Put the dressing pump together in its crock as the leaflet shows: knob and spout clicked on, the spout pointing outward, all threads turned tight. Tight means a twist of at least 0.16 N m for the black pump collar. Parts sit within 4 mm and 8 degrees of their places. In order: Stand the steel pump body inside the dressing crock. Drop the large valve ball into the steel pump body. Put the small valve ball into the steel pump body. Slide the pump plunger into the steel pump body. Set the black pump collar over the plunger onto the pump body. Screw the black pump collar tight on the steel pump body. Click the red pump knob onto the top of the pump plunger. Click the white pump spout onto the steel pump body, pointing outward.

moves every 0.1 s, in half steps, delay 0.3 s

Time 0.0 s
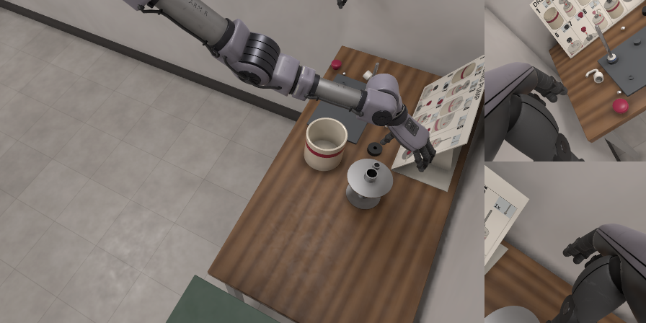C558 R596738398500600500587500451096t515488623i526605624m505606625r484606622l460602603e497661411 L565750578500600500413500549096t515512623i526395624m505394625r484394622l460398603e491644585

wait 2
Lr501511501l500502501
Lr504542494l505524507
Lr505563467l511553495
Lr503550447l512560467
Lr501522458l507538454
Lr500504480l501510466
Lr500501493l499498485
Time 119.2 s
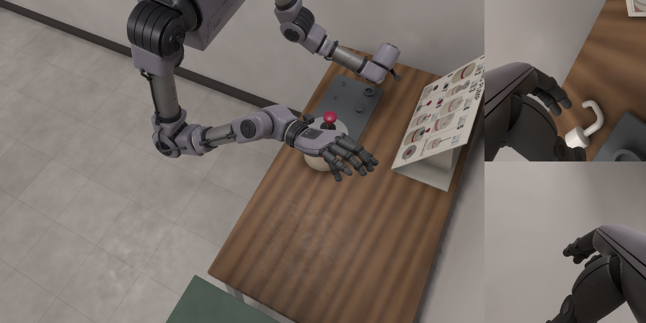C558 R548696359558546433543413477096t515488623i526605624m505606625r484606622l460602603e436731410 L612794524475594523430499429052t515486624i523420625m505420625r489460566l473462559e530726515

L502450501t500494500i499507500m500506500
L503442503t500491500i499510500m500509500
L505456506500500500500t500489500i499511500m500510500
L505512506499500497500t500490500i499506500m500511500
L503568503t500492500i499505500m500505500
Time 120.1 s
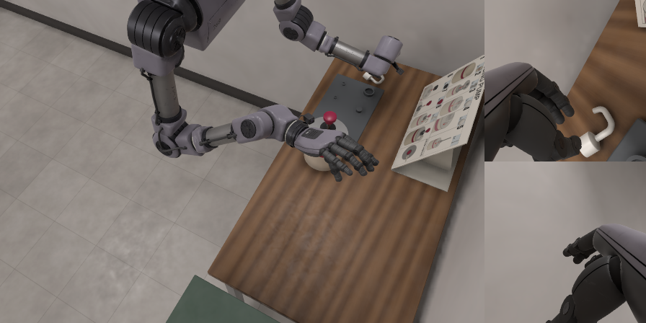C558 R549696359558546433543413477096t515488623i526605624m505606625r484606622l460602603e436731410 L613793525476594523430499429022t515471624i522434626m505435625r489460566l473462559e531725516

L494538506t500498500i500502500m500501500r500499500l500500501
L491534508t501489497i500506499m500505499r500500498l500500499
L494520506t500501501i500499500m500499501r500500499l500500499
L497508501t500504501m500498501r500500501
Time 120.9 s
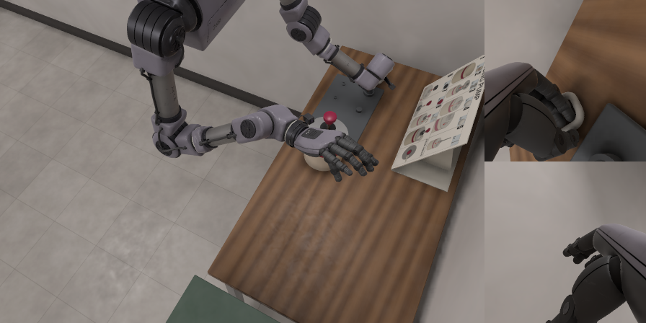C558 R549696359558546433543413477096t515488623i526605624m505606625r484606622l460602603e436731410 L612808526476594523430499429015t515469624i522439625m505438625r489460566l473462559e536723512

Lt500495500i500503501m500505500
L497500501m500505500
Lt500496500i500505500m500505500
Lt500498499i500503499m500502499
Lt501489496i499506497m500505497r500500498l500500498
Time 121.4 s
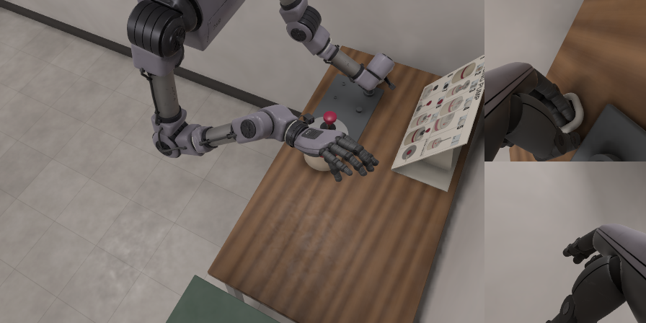C558 R549696359558546433543413477096t515488623i526605624m505606625r484606622l460602603e436731410 L612808526476594523429499429012t515466624i522440626m505440625r489460566l473462560e535723513

Lt502480492i499510496m500509495r500500497
Lt502481493i499509497m500508496r500500497l500500497
Lr500500497
Lt502483494r500500497l500500498
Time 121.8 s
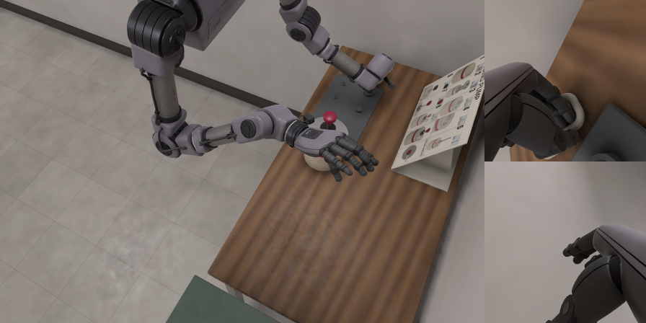C558 R549696359558546433543413477096t515488623i526605624m505606625r484606622l460602603e436731410 L612808527476594523430499429006t515464624i521443625m505443624r489460565l473462559e535724513

Lr500500497l500500498
L501498498r500500497l500500498
L502478488496502499500
L500456475489506496500r500499497l500499498
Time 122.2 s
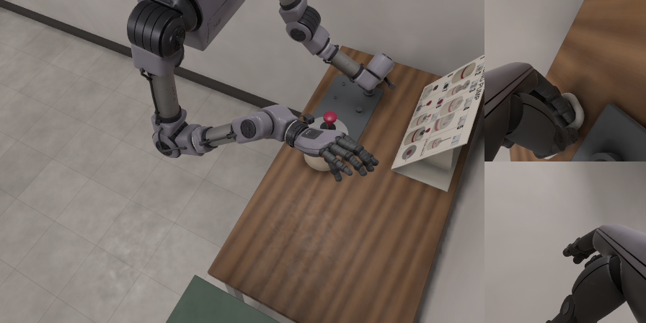C558 R549696359558546433543413477096t515488623i526605624m505606625r484606622l460602603e436731410 L612808527476594523430499429005t515463623i521443625m505443624r489460561l473462556e535724513

L485450453473512494500
L470454436459516491500t503481492i499511496m500509496r500499498l500499498
L460456427451520489500t503478491i499512495m500510495r500499499l500499498
L461454423449522488500t503476489i499514494m500512494r500499499
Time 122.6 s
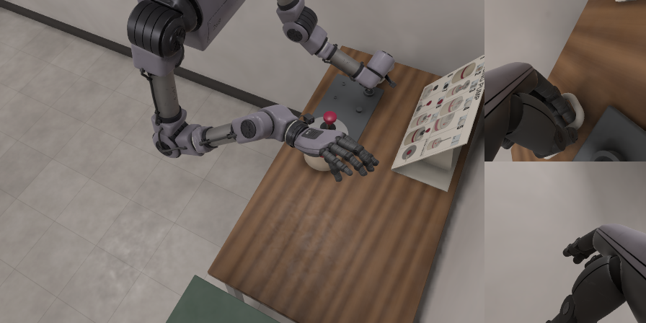C558 R549696359558546433543413477096t515488623i526605624m505606625r484606622l460602603e436731410 L612802522479596518427496431005t515462623i521443625m505443624r488459558l473462554e527727517

L461454423449522488500r500499499l500499499
L462454421447522490500t503475489
L462456421447522490500
L464456420445522487500
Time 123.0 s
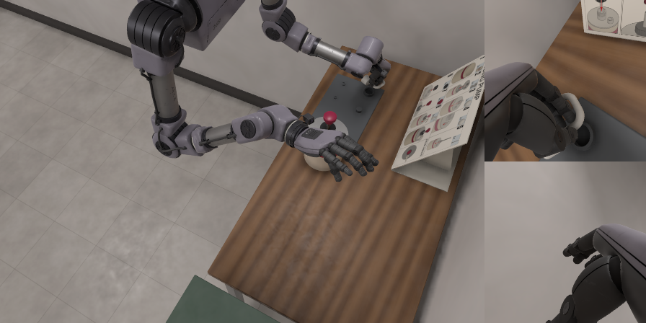C558 R549696359558546433543413477096t515488623i526605624m505606625r484606622l460602603e436731410 L604793506487598486417481447004t515462623i521443625m505444624r488458556l472461551e510731525

L462456419447522488500
L462456419445522489500t504477490m500511495
L462458419445522489500
L464458420445524487500
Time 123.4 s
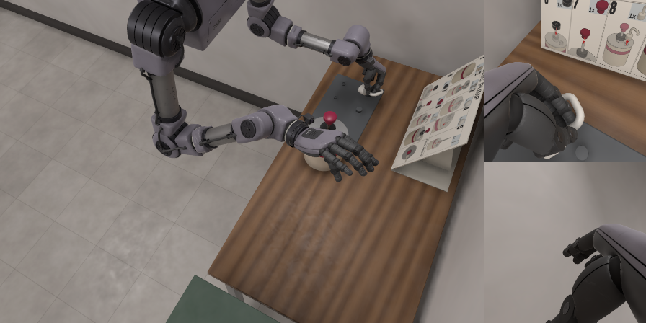C558 R549696359558546433543413477096t515488623i526605624m505606625r484606622l460602603e436731410 L596783488490588453408473470004t515462623i521443625m505444624r488457556l472460551e499731531

L465460418445522487500t503478491i499513495
L467460418447522490500
L465462418447522490500t503479491i499512495m500510495
L463466417445522489500t503480492
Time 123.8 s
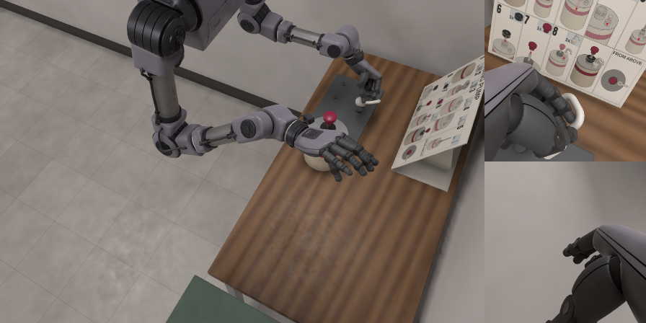C558 R549696359558546433543413477096t515488623i526605624m505606625r484606622l460602603e436731410 L588773470486565425403475496004t515462623i521443625m505444625r488457556l472460551e493730535

L459476416445522489500i499511496m500509496
L459484418449522488500t503481492
L463492430457518491500
L471498447466514494500t503481493
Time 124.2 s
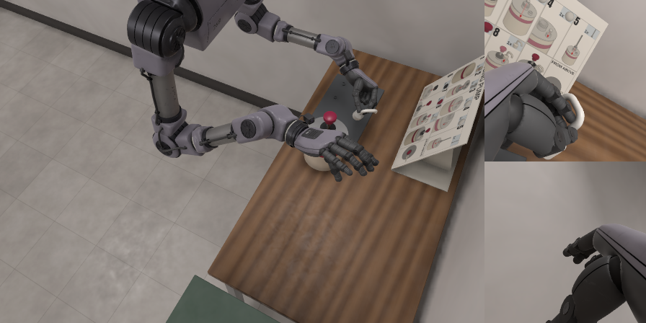C558 R549696359558546433543413477096t515488623i526605624m505606625r484606622l460602603e436731410 L579764451476534409403486520004t515462624i521443625m505444625r488457556l472460551e493730533

L484500472480508496500t502482493
hold
Lt502485495i499509497m500507497
Lt502489496i499507497m500505497
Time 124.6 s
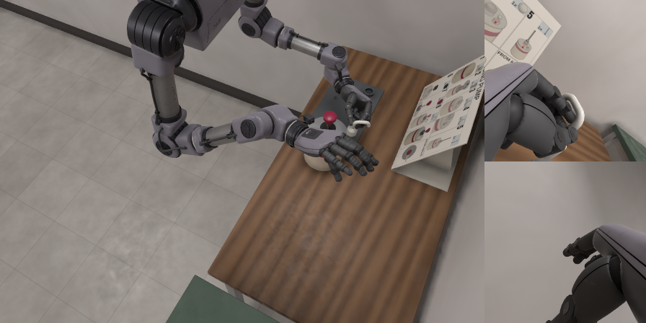C558 R549696359558546433543413477096t515488623i526605624m505606625r484606622l460602603e436731410 L571761438467510406406499533004t515462624i521443625m505444625r488457556l472460551e497731529

L500502500501500503500
L495502503503504511500m500505498
L491502503505510518500t501486496m500505498
L488504505507510519500t502483494i499509497m500507497
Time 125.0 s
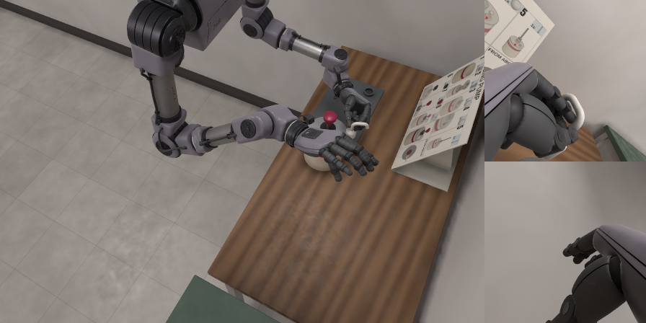C558 R549696359558546433543413477096t515488623i526605624m505606625r484606622l460602603e436731410 L571761438466509406406500534005t515463624i521443625m505444625r488457556l472460551e497731529

L488506505506508514500t502482493m500508496
L486508504503504509500i499510496
L491508503t502485494i499510496
L493508502t501486495i499510497m500507497
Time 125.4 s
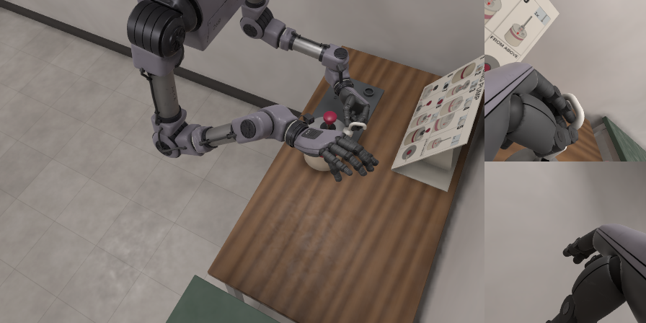C558 R549696359558546433543413477096t515488623i526605624m505606625r484606622l460602603e436731410 L569762439460508409409488539004t515462624i521443625m505444625r488457556l472460551e497731529

L496506501i499509497
L495506503
L492506504t502484494i499510496
L491504503501500498500t502483494m500508496
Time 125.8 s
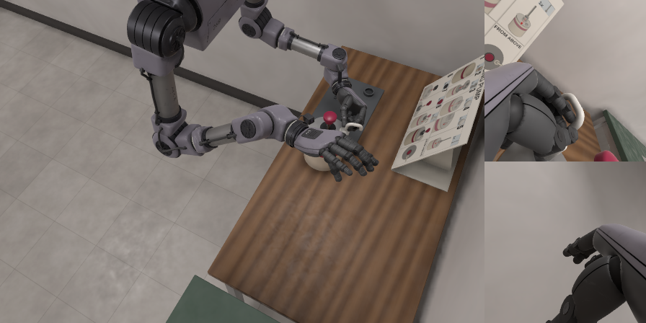C558 R549696359558546433543413477096t515488623i526605624m505606625r484606622l460602603e436731410 L567763439459508409409485540004t515462624i521443625m505444625r488457556l472460551e496731529

L489504503499500496500t502482493i499511496m500509496
L488506505497500489500i499510496
L488508505495502482500t501483493
L491508503493502481500t501484494m500508496
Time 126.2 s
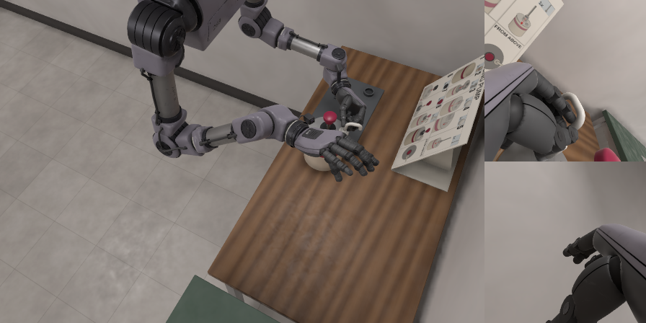C558 R549696359558546433543413477096t515488623i526605624m505606625r484606622l460602603e436731410 L566763440459508409409486540004t515462624i521443625m505444625r488457556l472460551e495731530

L491510503495500484500
L492510504497500489500
hold
hold
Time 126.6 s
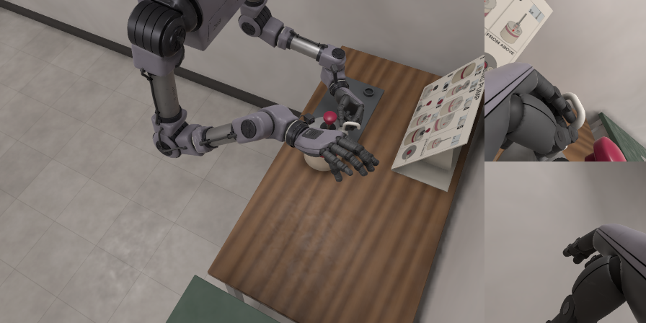C558 R549696359558546433543413477096t515488623i526605624m505606625r484606622l460602603e436731410 L565763440460508409409499540004t516462624i521443625m505444625r488457556l472460551e496731531

L500502500504500508500
L506494500508500515500
L511494499509500519500
L513498498508500521500t501487495i499510497m500507497
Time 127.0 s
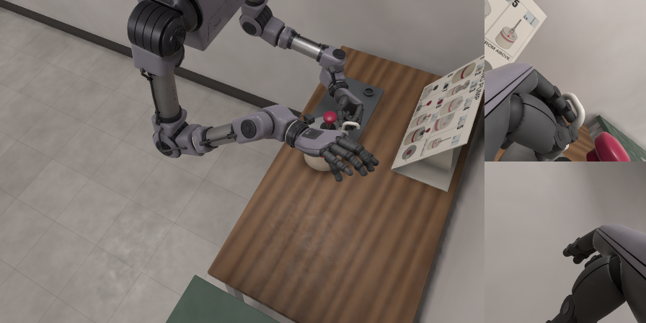C558 R549696359558546433543413477096t515488623i526605624m505606625r484606622l460602603e436731410 L565763440460508409409502540004t516461624i521442625m505444625r488457556l472460551e496731531

L508502496506500514500t500490496i499508497m500506497
L501506498502500507500
Lm500505498
L495502503t501487496
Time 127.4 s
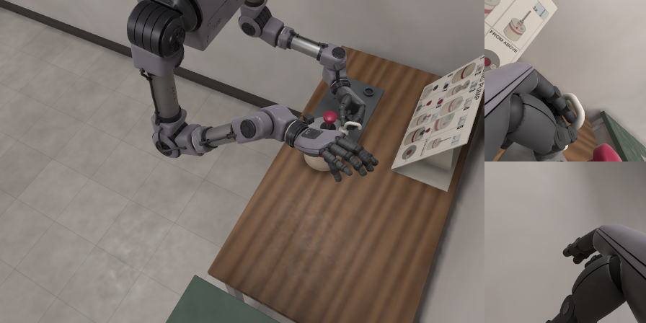C558 R549696359558546433543413477096t515488623i526605624m505606625r484606622l460602603e436731410 L567763440459508409409487540004t515462624i521443625m505444625r488457556l472460551e496731530

L493500502t502492498i500503499m500503499
L491502501499500496500t502492497i500504499
L493502502497500489500t501507503i500496502m500496502r500502507l500502506
L495500503497498491500t500506502i500497501
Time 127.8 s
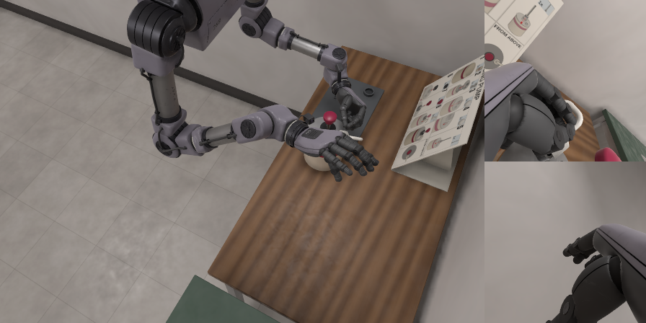C558 R549696359558546433543413477096t515488623i526605624m505606625r484606622l460602603e436731410 L566764440458508409410485540000t514456622i521447624m505448623r488457556l472460551e495731530

L499500502r500501506
L500500500498500499500r500501505l500501504
hold
hold
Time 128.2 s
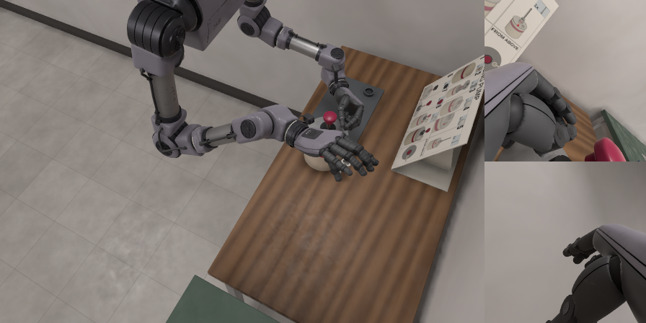C558 R549696359558546433543413477096t515488623i526605624m505606625r484606622l460602603e436731410 L565764440460509409409491540002t515461624i521444625m505445625r489459562l473462556e495731531

hold
hold
hold
hold
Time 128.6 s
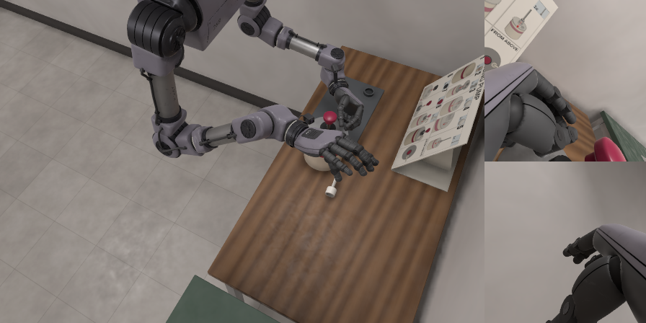C558 R549696359558546433543413477096t515488623i526605624m505606625r484606622l460602603e436731410 L565764440459508409409491540003t515462624i521444625m505444625r489460566l473463559e495731531

hold
hold
hold
L523486494502506492500t500503500i500498500m500498500
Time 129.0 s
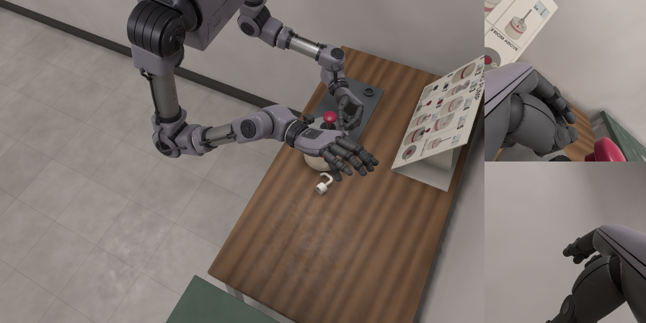C558 R549696359558546433543413477096t515488623i526605624m505606625r484606622l460602603e436731410 L565764440459508409409491540003t515462624i521444625m505444625r489460566l473463560e495731531

L543474488505514485500t500506500i501494500m500494500
L554474489509524471500t500509500i501491500m500491500
L543484497512532462500t500508500m500492500
L538490499514538456500
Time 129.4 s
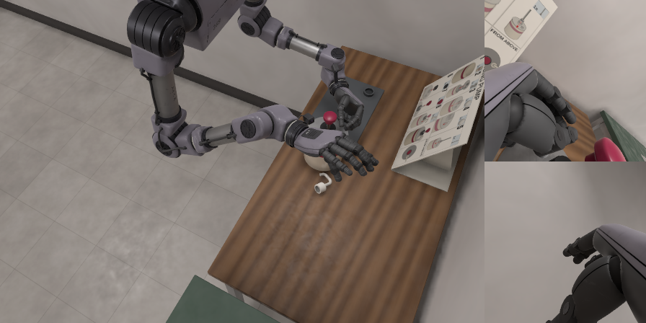C558 R548696359558546433543413477096t515488623i526605624m505606625r484606622l460602603e436731410 L567762440457510410410494542006t515463624i521443625m505443625r489460566l473463560e500731530

L536492499513538458500
L537490497514538456500
L534492498514538456500
L534492498514538456500
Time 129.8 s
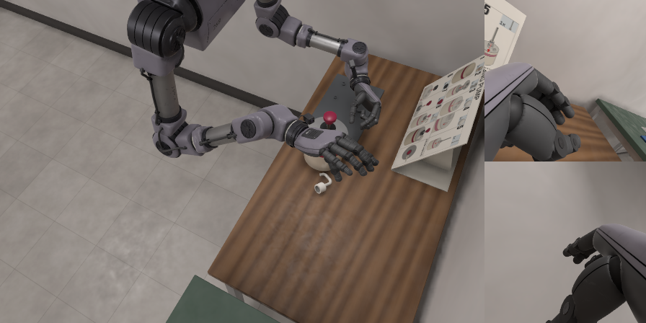C558 R549696359558546433543413477096t515488623i526605624m505606625r484606622l460602603e436731410 L576760439443531424423513563023t515472624i522435625m505434625r489460566l473463560e517729526

L535490496511538457500
L533490496511538457500
L530492497513538458500
L530492497514538456500
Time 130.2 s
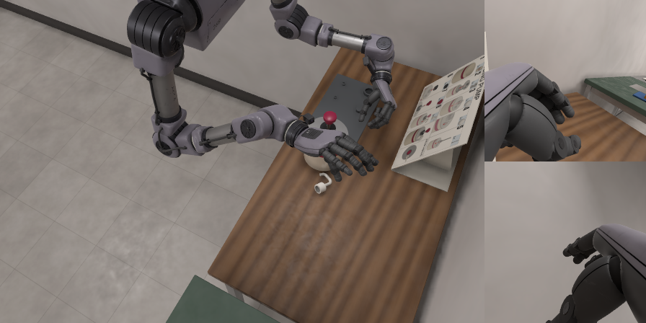C558 R549696359558546433543413477096t515488623i526605624m505606625r484606622l460602603e436731410 L583759439439557445451527583023t515472624i522434625m505434625r489460566l473463560e531725518

L530492497514536456500
L530492497514538456500
L530494497514538456500
L530494497514538456500
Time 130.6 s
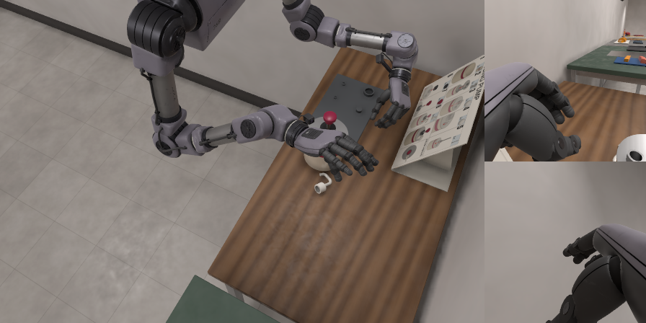C558 R549696359558546433543413477096t515488623i526605624m505606625r484606622l460602603e436731410 L590758439448578466484530594023t515472624i522434625m505434625r489460566l473463560e541720508

L526494498514536456500
L526494498514538456500
L525496500513536458500
L523496499511530466500
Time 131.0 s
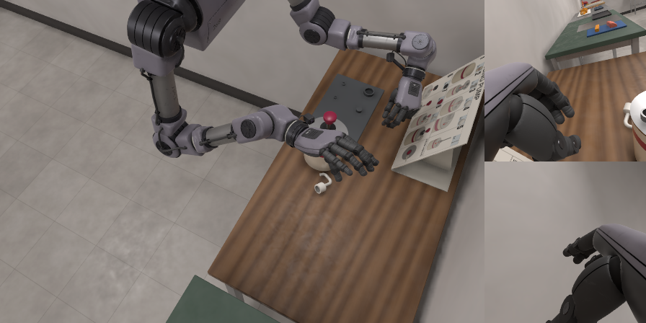C558 R549696359558546433543413477096t515488623i526605624m505606625r484606622l460602603e436731410 L598758440470594486519520596023t515472624i522434625m505434625r489460566l473463560e546715498

L516496501510524474500
L509498499507514485500
hold
hold
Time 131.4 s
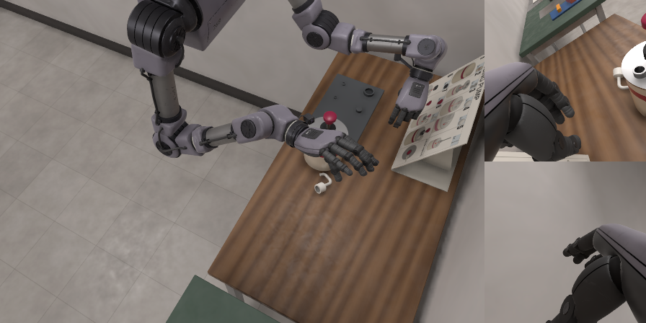C558 R549696359558546433543413477096t515488623i526605624m505606625r484606622l460602603e436731410 L604757440495600498545504589023t515472624i522434625m505434625r489460566l473463560e546712490

hold
L500502521501486498500t500504500i500496500m500496500
L501502544503472497500t500508500i501492500m500493500
L499504569507458498500t500510500i501490500m500491500
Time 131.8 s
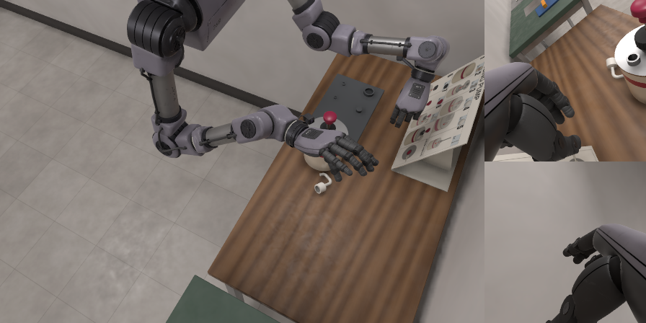C558 R549696359558546433543413477096t515488623i526605624m505606625r484606622l460602603e436731410 L605757440500600500549500587023t515472624i522434625m505434625r489460566l473463560e546712489

L503504576507450498500
L504504583508446496500
L500504586508446496500
L501504584509448497500
